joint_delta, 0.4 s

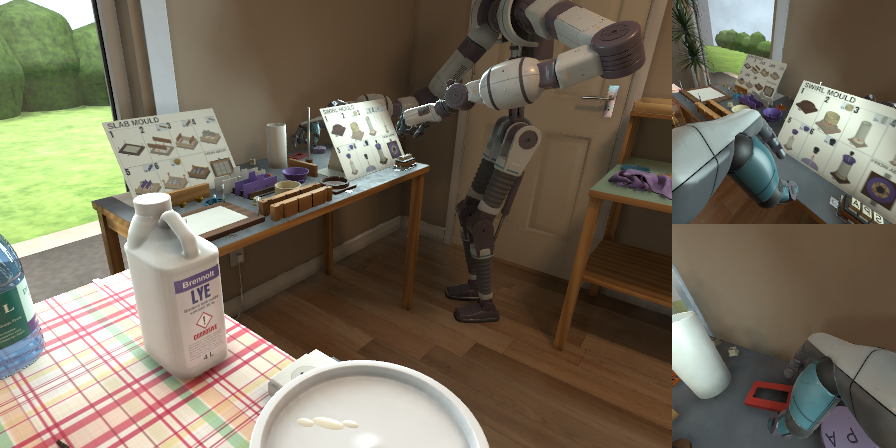R joints 37 13 -23 68 22 -39 54, 867 -101 807, 27 58 -77, 91 -41 1, 44, tips 21 14 153, 21 102 155, 9 54 93. L joints -34 75 8 129 45 -19 70, 441 308 954, 10 -64 -76, -99 -15 -1, 25, tips 22 -26 153, 22 -89 155, 9 -54 93. Torso joints 566. Base. Camera 709 1972 1304, 0 -92 -40, -100 0 1

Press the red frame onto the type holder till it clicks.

R509494498475509514492501t500500500i500500500m500500500 L498499502501500500499499t500500500i500501500m500500500 B500500500
